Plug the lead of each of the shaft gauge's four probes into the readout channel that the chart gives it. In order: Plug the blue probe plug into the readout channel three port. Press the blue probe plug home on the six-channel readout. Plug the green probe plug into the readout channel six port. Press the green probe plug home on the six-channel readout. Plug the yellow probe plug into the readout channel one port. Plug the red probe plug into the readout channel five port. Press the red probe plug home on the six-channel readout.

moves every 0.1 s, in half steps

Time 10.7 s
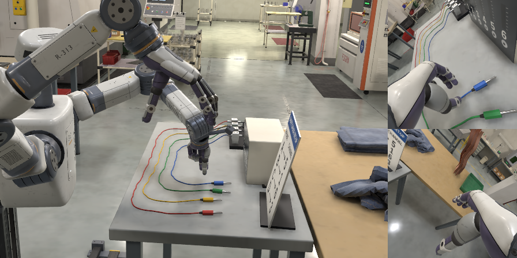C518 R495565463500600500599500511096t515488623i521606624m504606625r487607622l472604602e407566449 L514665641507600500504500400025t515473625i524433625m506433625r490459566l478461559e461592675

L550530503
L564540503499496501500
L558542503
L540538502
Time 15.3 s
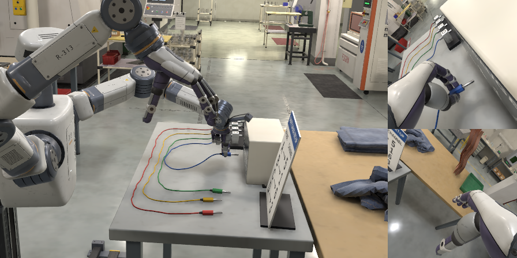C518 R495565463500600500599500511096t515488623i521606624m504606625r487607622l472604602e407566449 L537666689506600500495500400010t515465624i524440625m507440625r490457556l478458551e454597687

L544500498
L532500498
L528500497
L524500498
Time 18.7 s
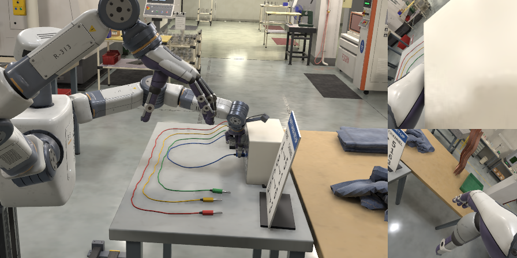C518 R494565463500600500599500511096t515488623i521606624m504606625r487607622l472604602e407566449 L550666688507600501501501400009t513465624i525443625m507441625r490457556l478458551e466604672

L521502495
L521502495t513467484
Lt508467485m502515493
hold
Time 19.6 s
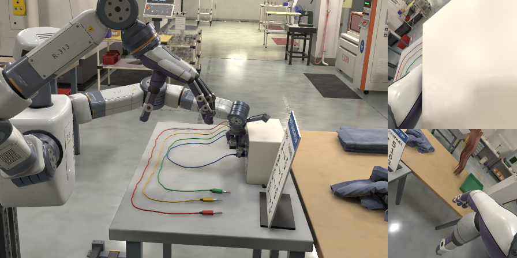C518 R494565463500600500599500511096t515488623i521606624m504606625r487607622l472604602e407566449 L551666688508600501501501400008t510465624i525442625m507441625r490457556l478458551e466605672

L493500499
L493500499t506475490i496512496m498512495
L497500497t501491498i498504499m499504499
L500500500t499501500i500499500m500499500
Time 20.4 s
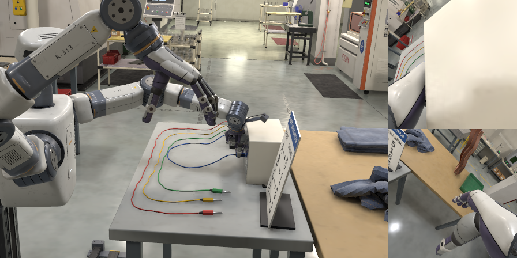C518 R495565463500600500599500511096t515488623i521606624m504606625r487607622l472604602e407566449 L550666688507600501500501400021t511471624i525436625m507435625r490457557l478459552e464603674

L449458487t503503500m499498500r500502506l500502505
L440460464499502501500t502500500i499500500r500501504
L444480432499506501500r500500504
L452498406499508501500r500500502l501500502e487476507
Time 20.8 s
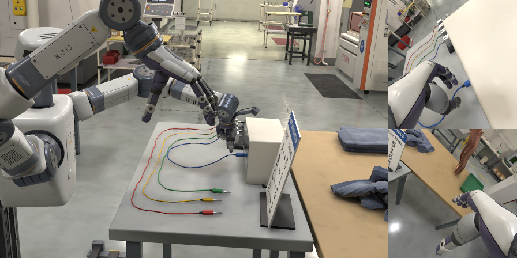C518 R494565463500600500599500511096t515488623i521606624m504606625r487607622l472604602e407566449 L541659684508600501499501400026t514474624i524433625m506433625r490459562l478461556e458595682

L457514389500510500500r500500502e501480490
L458516388500510500500r500500502l501500502
L457516386500510503500r500500502l500500502
L457514386499508501500r500501501
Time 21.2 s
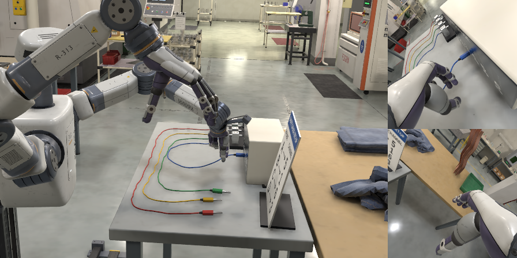C518 R495565463500600500599500511096t515488623i521606624m504606625r487607622l472604602e407566449 L532661662508600500492501400026t514474624i524433625m506433625r490459565l479461559e458592679

L457516386499508501500r500501501e523496464
L457518386499508501500e523492459
L458516390499510501500
L461514396499508501500
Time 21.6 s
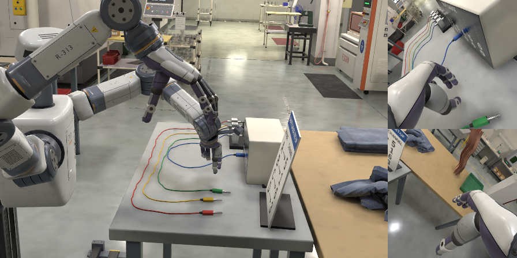C518 R495565463500600500599500511096t515488623i521606624m504606625r487607622l472604602e407566449 L525664643507600500488501401026t514474624i524433625m506433625r490460566l479461559e463591672

L467512416500506500500
L476510438500504500500
L487506465
L497502486499502501500
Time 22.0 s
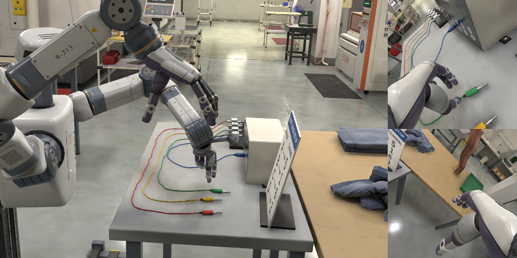C518 R495565463500600500599500511096t515488623i521606624m504606625r487607622l472604602e407566449 L519666627508600500483501401026t514474624i524433625m506433625r490460566l479461559e466592666

hold
hold
L499500501
hold
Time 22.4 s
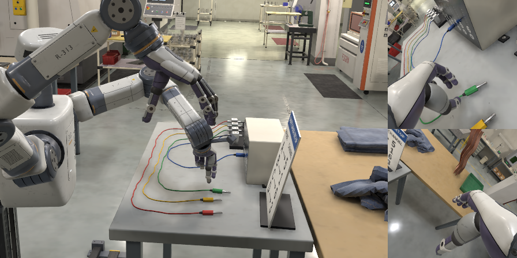C518 R495565463500600500599500511096t515488623i521606624m504606625r487607622l472604602e407566449 L519666627507600499483500401026t514474624i524433625m506433625r490460566l479461559e466593666

hold
L517514497500502500500
L531530497500504500500
L532542495
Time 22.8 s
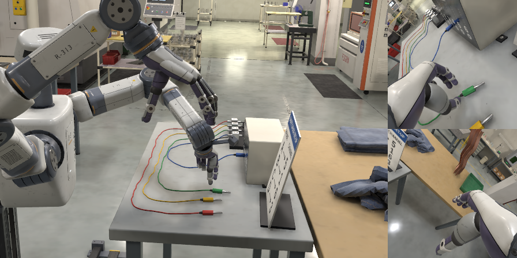C518 R494565463500600500599500511096t515488623i521606624m504606625r487607622l472604602e407566449 L521668626507600499482500402026t514474624i524433625m506433625r490460566l479461559e468594665

L524540495
L513536496500502500500e510518487
L504532499e507512490
L500522500
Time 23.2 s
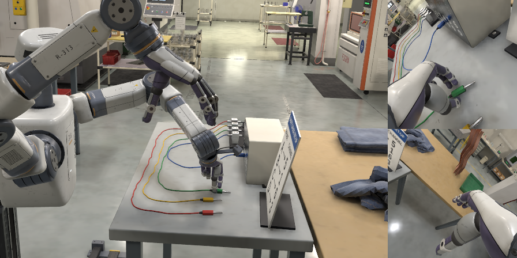C518 R495565463500600500599500511096t515488623i521606624m504606625r487607622l472604602e407566449 L525675626507600499481500402026t514474624i524433625m506433625r490460566l479461559e470598662

hold
hold
Lt501497500i500505500m500504500
hold
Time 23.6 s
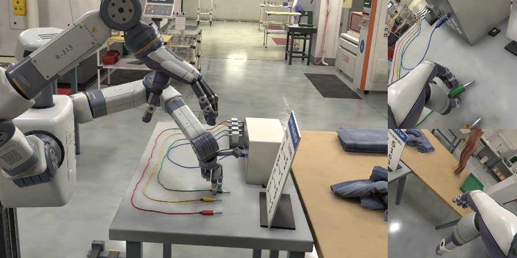C518 R495565463500600500599500511096t515488623i521606624m504606625r487607622l472604602e407566449 L525677626507600499481500402024t515473624i524434625m506434625r490460566l479461559e470599662

Lt500497501i500505500m500504501
Lt500497501i500505500m500504501
Lt500497500i500505500m500505500
Lt500495500i500505500m500506500
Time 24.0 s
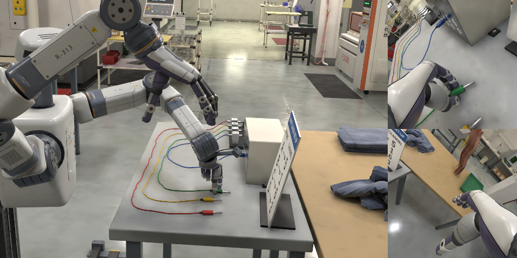C518 R495565463500600500599500511096t515488623i521606624m504606625r487607622l472604602e407566449 L525677626507600499481500402014t515469625i524441626m506440626r490460566l479461559e470598662

Lt500499500i500502500m500506500
Lt500497499i499502499m500501499
Lt501489497i499505498m500503498r500500498l500500499
Lt502483494i498507497m499505496r500500497l501500497
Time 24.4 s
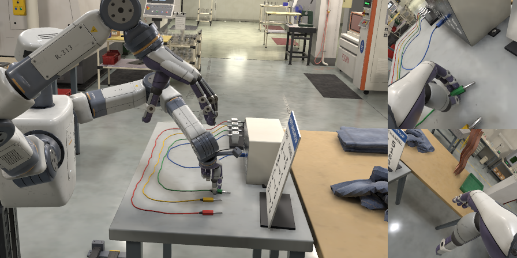C518 R495565463500600500599500511096t515488623i521606624m504606625r487607622l472604602e407566449 L525677626507600499481500402011t515469625i524443625m506442625r490460566l479461559e470598662

L500496500t502482494i498508497m499507497r500500497
L499478501i498509497m499508496r500500497l501499497
L493454504m500508497r500500497
L489436517500498500500r500500497l500500498
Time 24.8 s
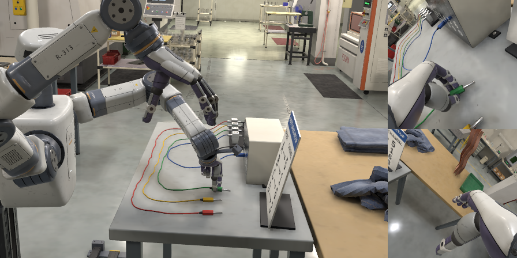C518 R495565463500600500599500511096t515488623i521606624m504606625r487607622l472604602e407566449 L524673626507600499481500402010t515467624i524443625m506442625r490460562l479460555e469597663

L487432537500496500500r500500497l500500498
L487452568500490500500e467472552
L488476596500486500500r500499497l500499498e462482563
L488496611500484500500e459496569
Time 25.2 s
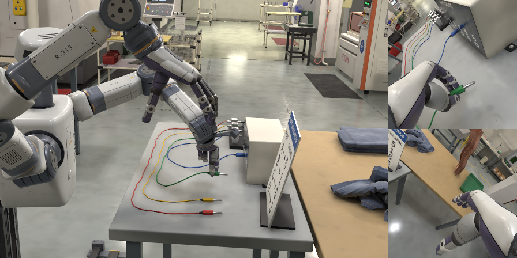C518 R495565463500600500599500511096t515488623i521606624m504606625r487607622l472604602e407566449 L522664637507600499486500401010t515467624i524443625m506442625r491460558l479460553e463591672

L489500609500486500500e459498563
L492500589501488501500r499499499l500499499
L494498564501492501500
L496498535
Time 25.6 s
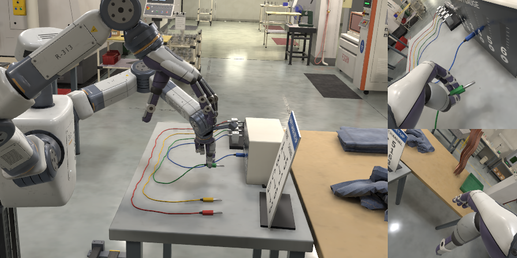C518 R495565463500600500599500511096t515488623i521606624m504606625r487607622l472604602e407566449 L520664654507600500494500400010t515467624i524443625m506442625r490459557l478459552e456591682

L499500516500498500500t501483495r500499499
hold
hold
hold
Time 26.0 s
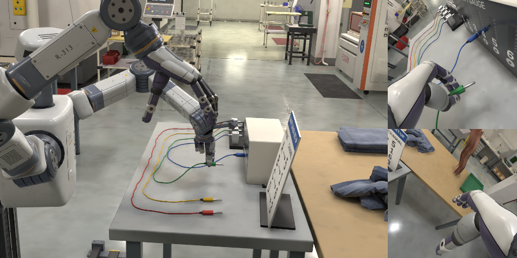C518 R495565463500600500599500511096t515488623i521606624m504606625r487607622l472604602e407566449 L519664656507600500494500400010t515467624i524443625m506442625r490458556l478459551e455592683

L521502498501498499500
L545506496
L571512496500496500500
L581514494499496499500
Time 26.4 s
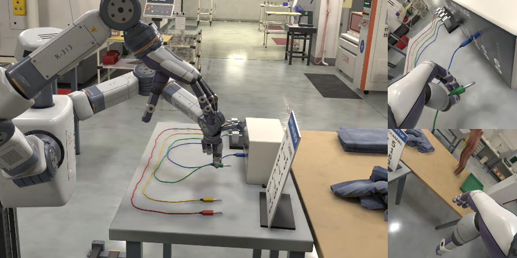C518 R495565463500600500599500511096t515488623i521606624m504606625r487607622l472604602e407566449 L526665656507600500496501400010t515467624i524443625m506442625r490458556l478459551e459593679

L576510496499496499500
L559504496e529510456
L541500498
L532498498
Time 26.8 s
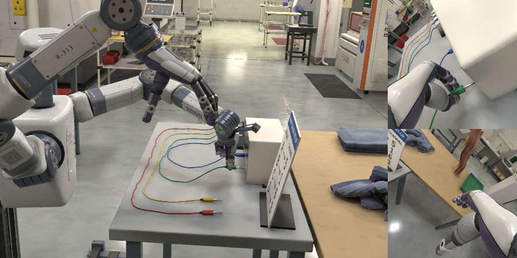C518 R495565463500600500599500511096t515488623i521606624m504606625r487607622l472604602e407566449 L538666655507600500498500400010t515467624i524443625m506442625r490458556l478459551e465596670

L528500499
L524500498
L516500498
hold
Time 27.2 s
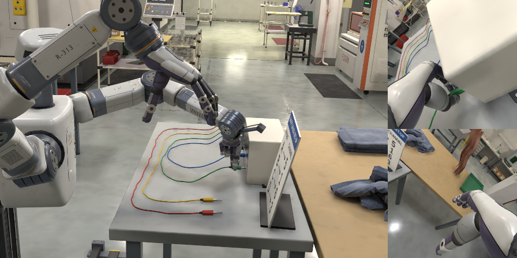C518 R495565463500600500599500511096t515488623i521606624m504606625r487607622l472604602e407566449 L543666655507600500498500400010t514467624i524443626m506442625r490458556l478459551e467598667

L503500500
hold
hold
hold
Lt504475490i498513495m499512494r500499500
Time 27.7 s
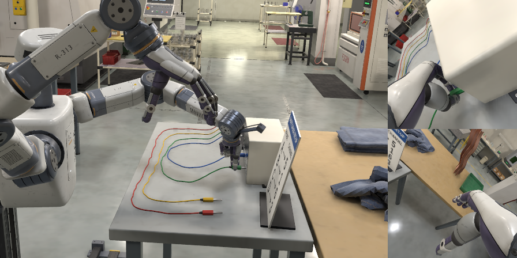C518 R495565463500600500599500511096t515488623i521606624m504606625r487607622l472604602e407566449 L543666655507600500498500400010t514467624i524443625m506442625r490458556l478459551e467598667

Lt505468486i497516493m499515492
L504500499t505468485i497517493m499516492
L507500498500498500500t505467485m499517491
Li496517493
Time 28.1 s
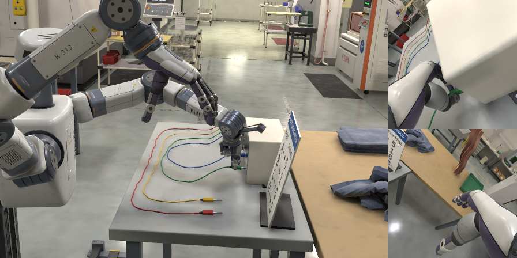C518 R494565463500600500599500511096t515488623i521606624m504606625r487607622l472604602e407566449 L543666656507600500499500400009t515467624i526444625m509442625r490457556l478459551e468598667

L510498496
L510500496500498500500
L510500496
L510500496501498499500
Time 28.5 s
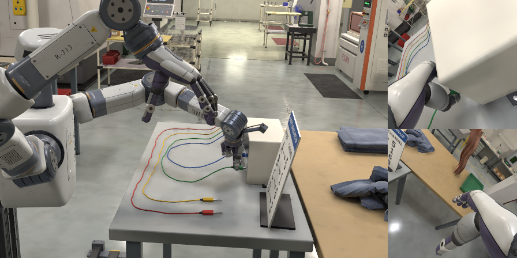C518 R494565463500600500599500511096t515488623i521606624m504606625r487607622l472604602e407566449 L544666655507600500500500400009t515467624i526444625m510443625r490457556l478459551e468599665

L511500494500498497500
L513500496
L514500494
L514500494500500500500t506467485l500500499
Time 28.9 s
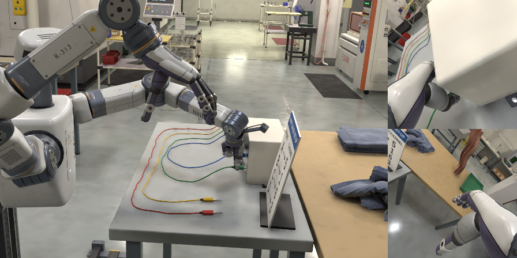C518 R494565463500600500599500511096t515488623i521606624m504606625r487607622l472604602e407566449 L545666655507600501502500400008t514467624i525444625m510443625r490457556l478459551e469600664

L515500493
L517500494
L518500493t508467485m495517491
hold
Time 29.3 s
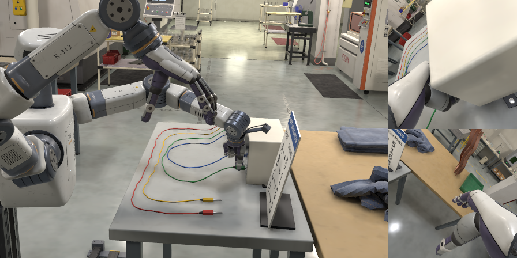C518 R494565463500600500599500511096t515488623i521606624m504606625r487607622l472604602e407566449 L547666655507600501502501400009t515467624i525444625m510443625r490457556l478459551e470600662

L513500493
L511500494
L514500494
L517500494
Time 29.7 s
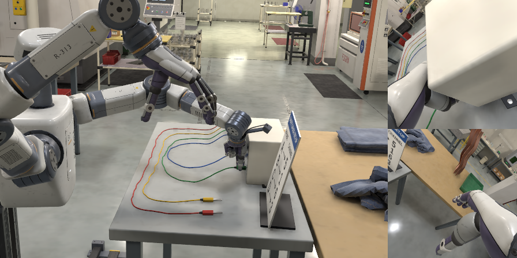C518 R494565463500600500599500511096t515488623i521606624m504606625r487607622l472604602e407566449 L548666655507600501502501400009t515467624i525444625m510443625r490457556l478459551e470601661

L517500494
L517500494t509466484m495518490
L521500493
L524500492t505467485m496515492
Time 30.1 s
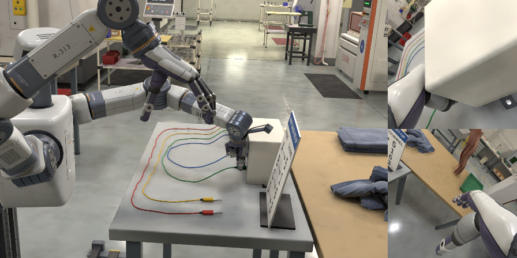C518 R494565463500600500599500511096t515488623i521606624m504606625r487607622l472604602e407566449 L548666655507600501502501400008t513467624i525444625m508443625r490457556l478459551e471601660

L524500492
hold
hold
L517500494
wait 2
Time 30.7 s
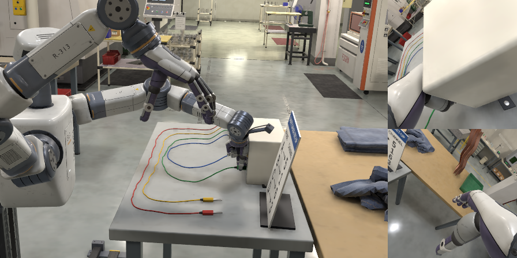C518 R494565463500600500599500511096t515488623i521606624m504606625r487607622l472604602e407566449 L549666655507600501502501400008t509466624i525444625m506442625r490457556l478459551e471602659

L506500494
L496500496
L494500497
L494500497t506475490i496513495m499512494
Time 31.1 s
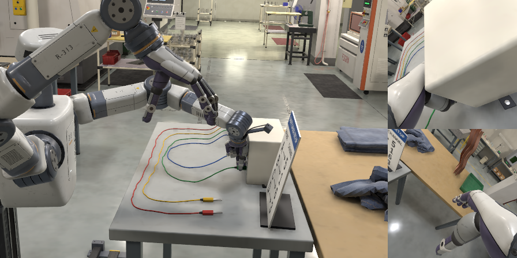C518 R495565463500600500599500511096t515488623i521606624m504606625r487607622l472604602e407566449 L548666655508600501502501400009t511466624i526444626m506442625r490457556l478459551e470601661

Lt501491497i498504498m500504498
L499498496t499501500i500499500m500499500
L500500497t499503500i500498500m500497500
L497496497t499505500i500496500m500496500
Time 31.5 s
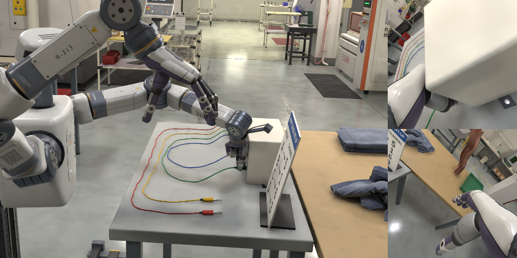C518 R495565463500600500599500511096t515488623i521606624m504606625r487607622l472604602e407566449 L548666655508600501501500400014t511469624i526440626m506439626r490457556l478459551e470601661

L482482499t502508500i500490499m500492499r500502503l500501503
L465466499t503505500i499491499m500494500r500501503e479464530
L445458488t503502500i498496500m500497500r500502507l501502506e472454537
L433464469t502499500r500500504l501501503e475460532
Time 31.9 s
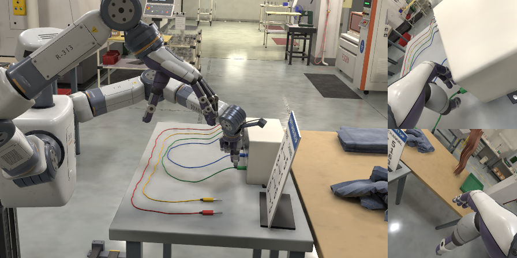C518 R495565463500600500599500511096t515488623i521606624m504606625r487607622l472604602e407566449 L543661654508600501501501400027t513474624i524432625m506433625r490459560l478460554e467596666

L428482436499498501500t502499500r500500504e486474514
L432502412i500501500r500500502l500500502e500484492
L434516398r500500502l500500503
L434520395499498501500l500500502
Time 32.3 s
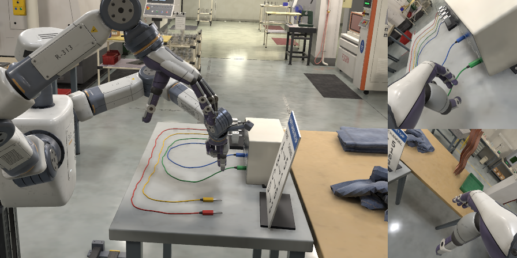C518 R495565463500600500599500511096t515488623i521606624m504606625r487607622l472604602e407566449 L530660640508600500502500400026t515473624i524433626m506433625r490459564l478461558e466592666

L433520394r500501501l501500502
L434520395500496500500r500501501e519498449
L437518398e517482436
L440518404e516480432
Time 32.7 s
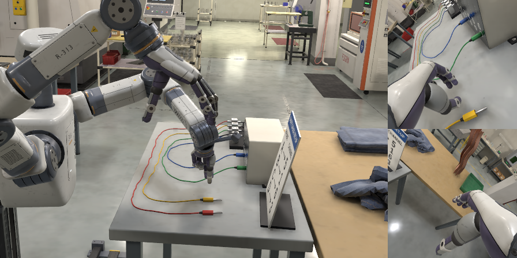C518 R495565463500600500599500511096t515488623i521606624m504606625r487607622l472604602e407566449 L518664620508600501504500400026t515473624i524433626m506433625r490460566l479461560e470591657

L449514420500498503500e512490447
L462512441e509502462
L478506468
hold
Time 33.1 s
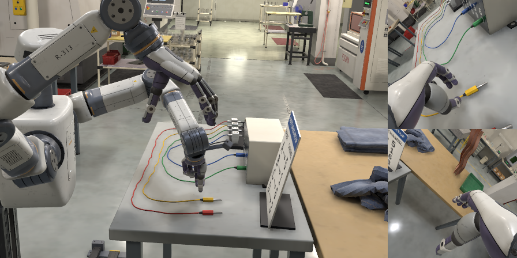C518 R495565463500600500599500511096t515488623i521606624m504606625r487607622l472604602e407567449 L510666607508600501505501400026t515473624i524433626m506433625r490460566l479461560e472590649

hold
hold
hold
L518516501
L533532501497502500500
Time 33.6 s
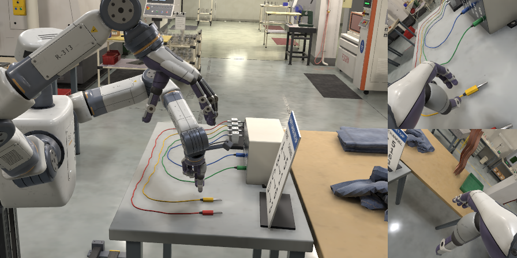C518 R495565463500600500599500511096t515488623i521606624m504606625r487607622l472604602e407566449 L510666607507600501505500400026t515473624i524433626m506433625r490460566l479461560e472591648

L537544502499504501500
L528542502
L514538503
L506532500
